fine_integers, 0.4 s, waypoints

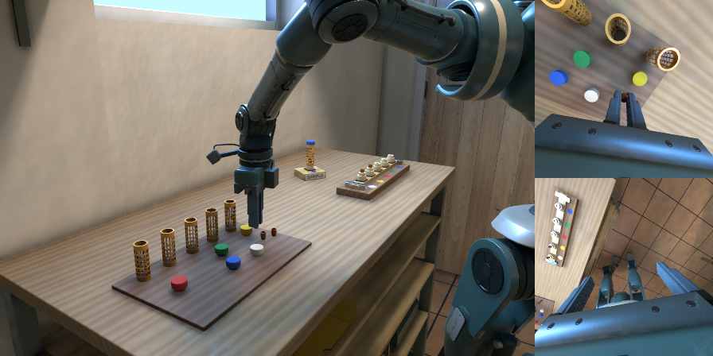R 399 -121 377, 0 0 -100, 0 -100 0, 110. L 112 596 57, 1 0 -100, 91 -42 1, 11. Base. Camera -690 648 392, 95 -9 -29, -10 -100 0
39860,-12071,37712,-31404,30,-21,11000,11187,59567,5663,26414,16954,187,1103,0,0,0

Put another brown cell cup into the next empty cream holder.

39908,-12057,37669,-31404,34,-9,11000,23678,50800,7171,25821,17800,77,1012,-14,-2,1
